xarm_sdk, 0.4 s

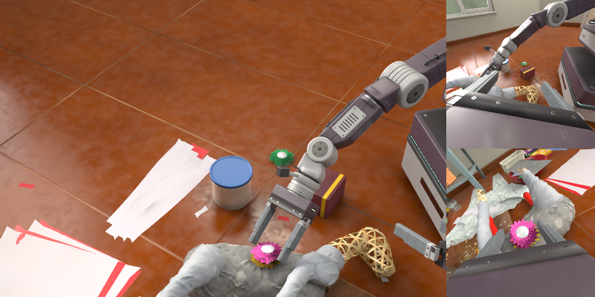R 704 137 179, 62 54 -57, 53 -82 -20, 85. L 411 270 342, 26 -89 -38, -94 -14 -31, 110. Camera 905 930 1287, -10 -72 -69, -98 17 -4
right.set_servo_cartesian([704.4, 136.6, 179.4, -161.0, -52.8, 17.4])
right.set_gripper_position(653)
left.set_servo_cartesian([411.2, 270.1, 341.9, -140.7, -60.2, -117.3])
left.set_gripper_position(850)

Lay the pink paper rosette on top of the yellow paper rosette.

right.set_servo_cartesian([669.7, 114.8, 217.7, -161.2, -52.8, 17.4])
right.set_gripper_position(846)
left.set_servo_cartesian([411.2, 270.0, 342.0, -140.6, -60.2, -117.3])
